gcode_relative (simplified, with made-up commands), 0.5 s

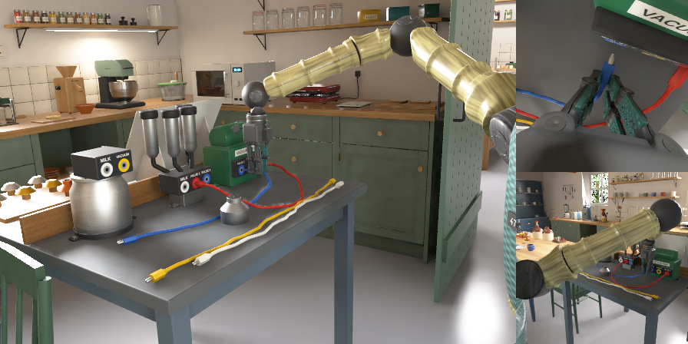R 655 -690 69, 0 0 -100, -58 -82 -1, 16. Camera 626 769 433, 2 -97 -25, -100 -1 -4

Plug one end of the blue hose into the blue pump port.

G91 G1 X12.9 Y-9.9 Z-0.6 A0.0 B0.0 C0.0 S0.1
